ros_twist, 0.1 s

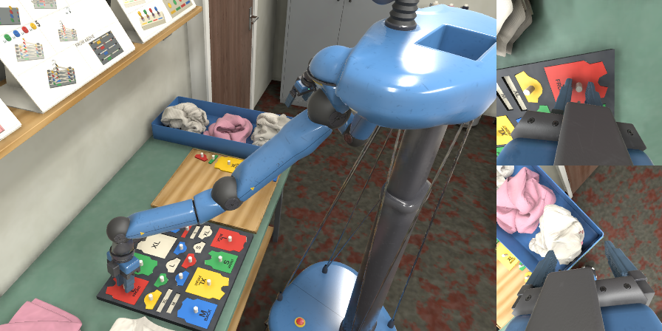R 517 -308 227, 41 -9 -91, -21 -98 0, 94. L 411 717 35, 0 12 -99, 100 5 0, 28. Base. Camera -355 1058 1105, 51 -60 -62, -75 -66 2

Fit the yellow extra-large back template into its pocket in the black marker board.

right_twist: {linear: {x: 0.000, y: 0.000, z: 0.000}, angular: {x: 0.00, y: 0.00, z: 0.00}}
right_gripper: {position: 0.094}
left_twist: {linear: {x: 0.001, y: 0.000, z: 0.034}, angular: {x: 0.00, y: 0.00, z: 0.00}}
left_gripper: {position: 0.028}
cmd_vel: {linear: {x: 0.000, y: 0.000}, angular: {z: 0.00}}
